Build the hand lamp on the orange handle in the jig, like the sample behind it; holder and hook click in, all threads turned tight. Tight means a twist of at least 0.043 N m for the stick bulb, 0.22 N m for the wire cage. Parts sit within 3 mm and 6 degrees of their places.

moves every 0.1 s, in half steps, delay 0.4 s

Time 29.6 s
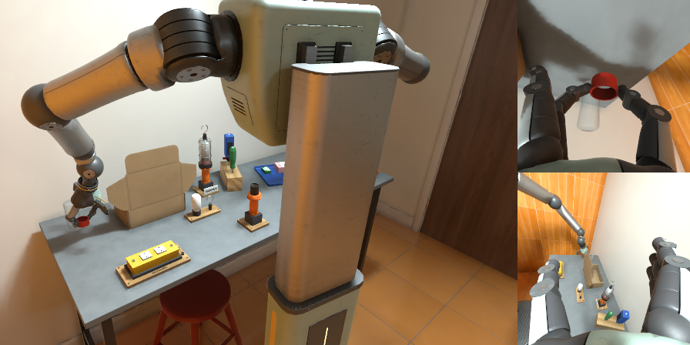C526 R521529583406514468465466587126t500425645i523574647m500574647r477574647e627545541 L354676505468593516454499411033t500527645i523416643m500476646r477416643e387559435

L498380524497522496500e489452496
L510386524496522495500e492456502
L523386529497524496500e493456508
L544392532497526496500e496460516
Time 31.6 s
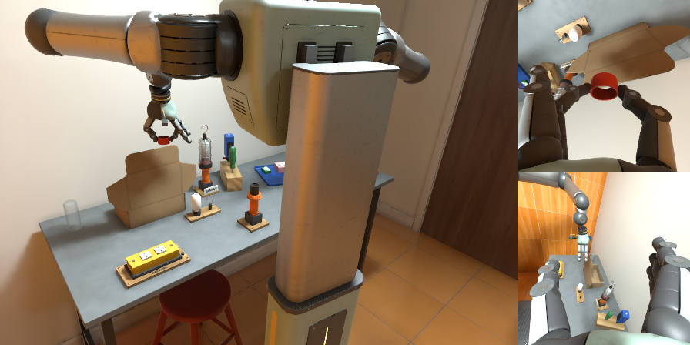C526 R521529583406514468465466587126t500425645i523574647m500574647r477574647e627545541 L425610534494596527403500477033t500527645i523416643m500476646r477416643e386524458

L610548500503522499500e553534564
L605554497504520500500
L601558495504520500500
L605560492504522500500
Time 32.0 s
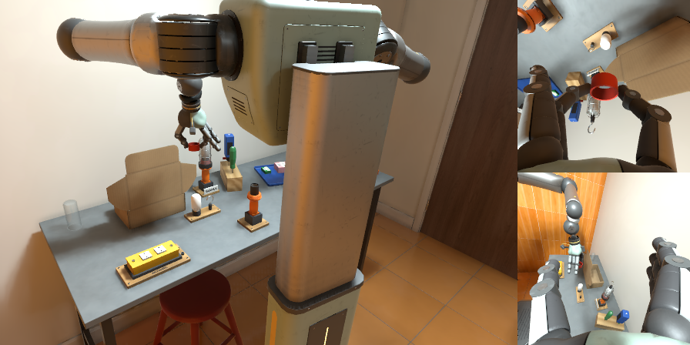C526 R522529583406514468465466587126t500425645i523574647m500574647r477574647e627545541 L450617536499596530400501492033t500527645i523416643m500476646r477416643e394530473

L601558492504520500500e563564535
L595556494505520498500e565560527
L589552493505518498500
L566538493504514500500
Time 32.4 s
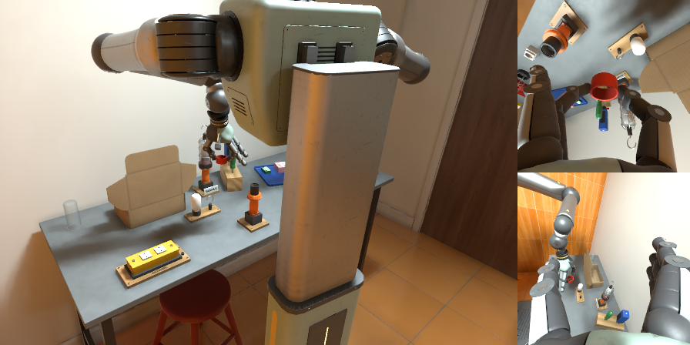C526 R522529583406514468465466587126t500425645i523574647m500574647r477574647e627545541 L474629536503595531400501508033t500527645i523416643m500476646r477416643e407539486

L545528493503510499500
L520512497
L504502497
hold
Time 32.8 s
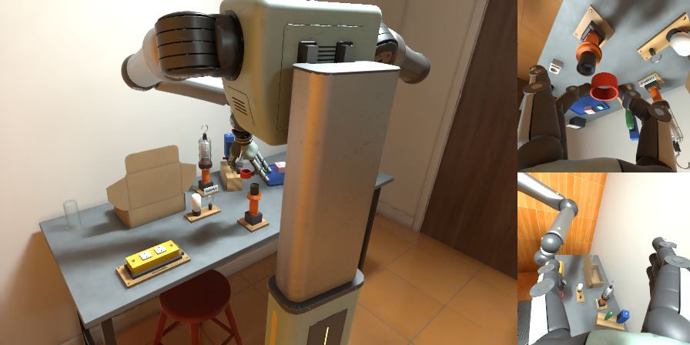C526 R522529583406514468465466587126t500425645i523574647m500574647r477574647e627545541 L496642536508594534403500523033t500527645i523416643m500476646r477416643e421551493

hold
hold
hold
L497498496
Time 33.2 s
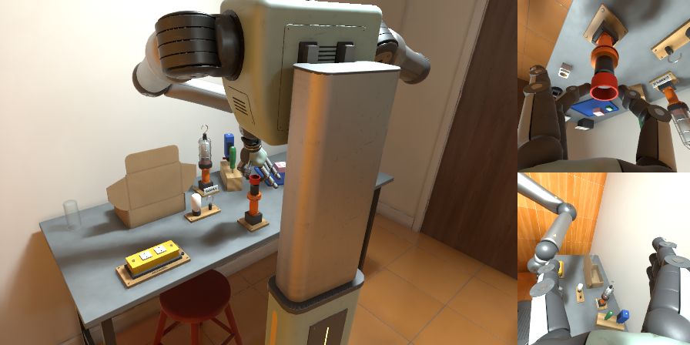C526 R522529583406514468465466587126t500425645i523574647m500574647r477574647e627545541 L502646535510593534404500527033t500527645i523416643m500476646r477416643e426554494

hold
hold
hold
L501506498
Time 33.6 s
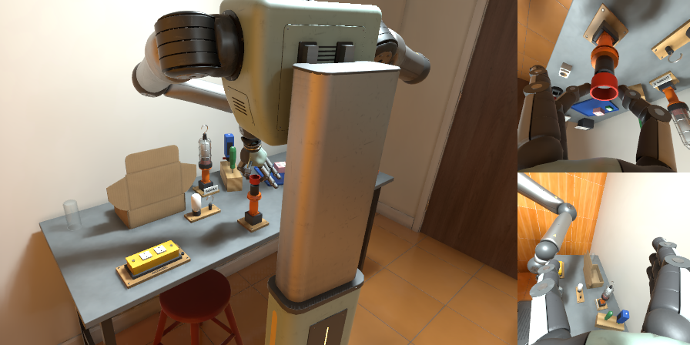C526 R522529583406514468465466587126t500425645i523574647m500574647r477574647e627545541 L502646535510593534404500527033t500527645i523416643m500476646r477416643e426554494

L503512499
L503510499
hold
L499504497
L499508497
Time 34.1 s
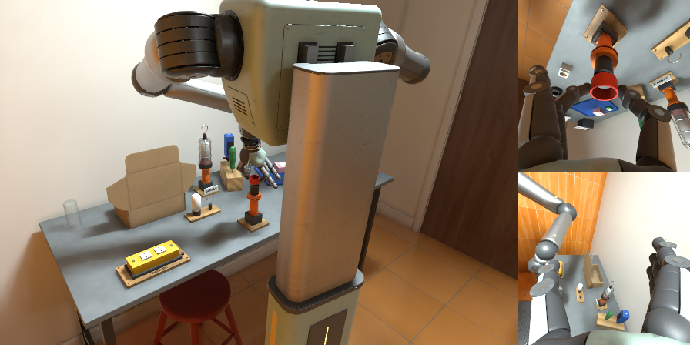C526 R521529583406514468465466587126t500425645i523574647m500574647r477574647e627545541 L502647535510593534404500527033t500527645i523416643m500476646r477416643e426554494

L499510497
L499508497
hold
hold
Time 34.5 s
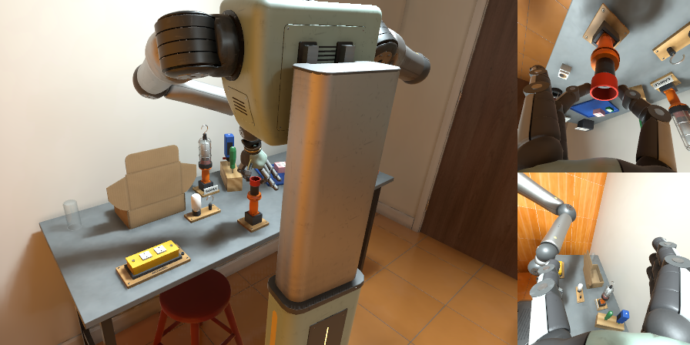C526 R522529583406514468465466587126t500425645i523574647m500574647r477574647e627545541 L502648536510593534404500527033t500527645i523416643m500476646r477416643e426555494

L499500497
hold
hold
hold
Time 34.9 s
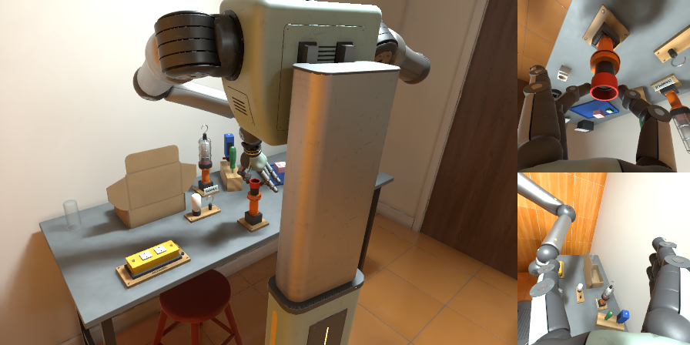C526 R521529583406514468465466587126t500425645i523574647m500574647r477574647e627545541 L502650536510593534404500527033t500527645i523416643m500476646r477416643e427557494

L499512497
L497528496
L497534496
L499530497
L500520496
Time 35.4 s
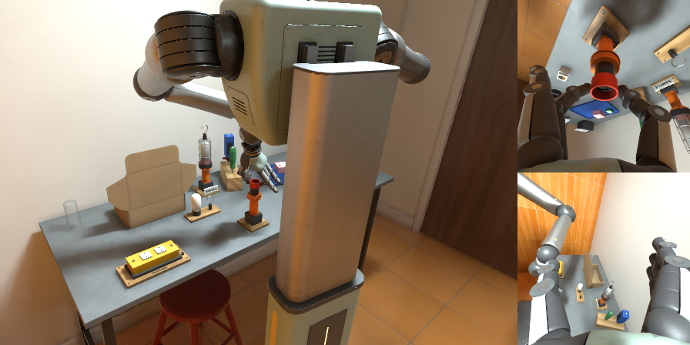C526 R521529583406514468465466587126t500425645i523574647m500574647r477574647e627545541 L502651536510593534404500527033t500527645i523416643m500476646r477416643e427557494

hold
hold
hold
R490514490508498498500t500501500i500499500m500499500r500499500 Lt500490498i500496498m500515496r500496498
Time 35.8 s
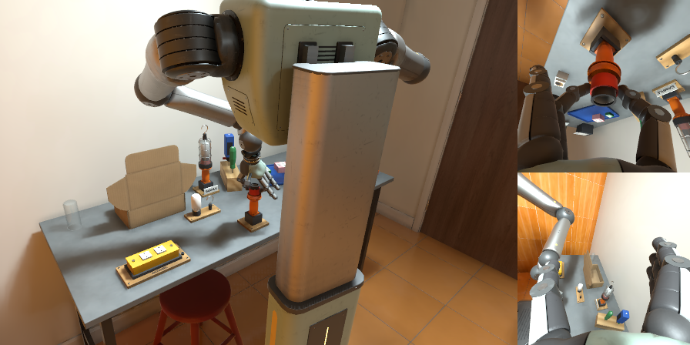C526 R521529583406514468465466587126t500425645i523574647m500574647r477574647e627545541 L502658536510593534404500527033t500527645i523416643m500476646r477416643e427560492

R478534486519498495500t500505500i500495500m500495500r500495500 Lt500497499i500499499m500505499r500499499
R464558478533496491500t500508500i500492500m500492500r500492500 Lt500501500i500501500m500499500r500501500
R452578471542492487500t500510500i500490500m500490500r500490500 Li500501501r500501501
R443590466547488485500t500510500i500489500m500489500r500489500 Lt500501500m500499500
R439598466551484483500t500508500i500489500m500489500r500489500 L499496497m500501500
